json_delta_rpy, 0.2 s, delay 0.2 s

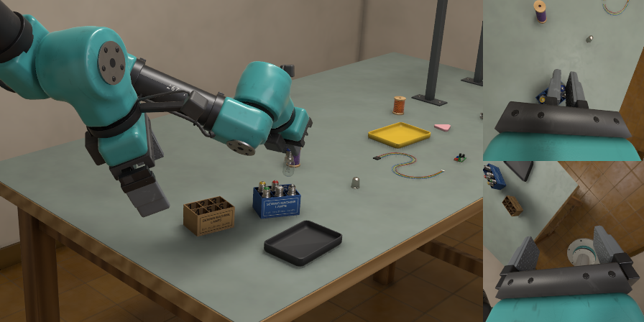R 535 -286 246, 46 12 -88, -27 -93 -26, 94. L 923 19 129, 56 40 -72, 59 -81 1, 13. Camera 214 -1195 675, 41 83 -39, 90 -43 4

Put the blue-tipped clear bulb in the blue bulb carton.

{"left": {"position": {"x": 0.4, "y": -1.4, "z": -15.6}, "grip": 0.10}}
